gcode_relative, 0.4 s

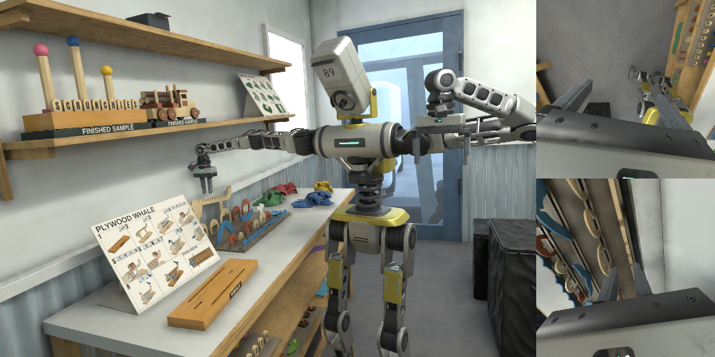R 109 -777 204, 0 0 -100, 22 -97 0, 25. L 249 328 390, 0 0 -100, 0 -100 0, 110. Base. Camera 1288 555 553, -77 -61 -18, -61 79 -9

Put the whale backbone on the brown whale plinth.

T1 G91 G1 X-2.7 Y-6.7 Z-3.9
